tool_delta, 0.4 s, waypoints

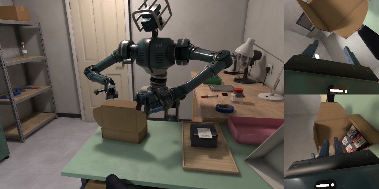R -186 385 1006, 18 39 -90, -25 91 34, 17. L 12 331 865, -85 7 -51, 46 56 -69, 83. Base. Camera 1393, -1 31 95, 100 3 0

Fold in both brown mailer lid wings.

R572497472527502443558 L500500501500500500500 B500500500
